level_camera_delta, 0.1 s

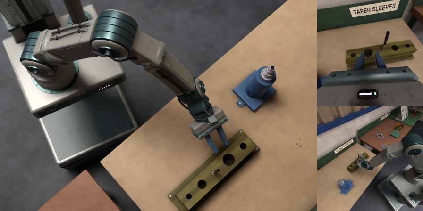R 215 1331 222, 46 60 -65, -81 0 -58, 32. Camera 1478, 1 97 26, 100 -1 0

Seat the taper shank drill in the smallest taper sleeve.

R487527459501517501500
